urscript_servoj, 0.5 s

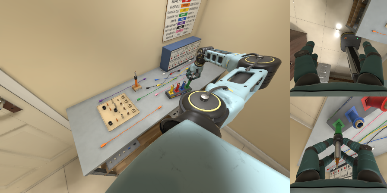R joints 78 114 -97 71 -84 61 112, 198 -774 137, 11 -22 -97, 91 41 1, 17, tips 18 -18 130, 19 15 131, -19 6 128, -19 -5 128. L joints 136 66 -115 117 -67 98 -41, 391 269 327, 0 0 -100, 0 -100 0, 112, tips 19 66 131, 19 -66 131, -19 -66 131, -19 66 131. Torso joints 722. Base. Head -52 50. Camera 100 -61 619, 40 -51 -76, -78 -62 0
servoj([1.3667, 1.9978, -1.6939, 1.2398, -1.4698, 1.0713, 1.9621]) # right
rq_move(217) # right
set_thumb([0.018, -0.018, 0.130]) # right
set_index([0.019, 0.015, 0.131]) # right
set_middle([-0.019, 0.006, 0.128]) # right
set_ring([-0.019, -0.005, 0.128]) # right
servoj([2.3655, 1.1596, -2.0079, 2.0485, -1.1656, 1.7039, -0.7225]) # left
rq_move(0) # left
set_thumb([0.019, 0.066, 0.131]) # left
set_index([0.019, -0.066, 0.131]) # left
set_middle([-0.019, -0.066, 0.131]) # left
set_ring([-0.019, 0.066, 0.131]) # left
set_torso([0.722])
set_base([0.000, 0.000, 0.0000])
set_head([-0.9011, 0.8644])

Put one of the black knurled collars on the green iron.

servoj([1.2676, 1.9611, -1.6400, 1.2509, -1.5599, 1.1190, 2.5486]) # right
rq_move(250) # right
set_thumb([0.019, -0.005, 0.126]) # right
set_index([0.018, -0.005, 0.122]) # right
set_middle([-0.019, -0.004, 0.123]) # right
set_ring([-0.019, 0.004, 0.123]) # right
servoj([2.3666, 1.1595, -2.0070, 2.0489, -1.1644, 1.7047, -0.7216]) # left
set_head([-0.8990, 0.8646])
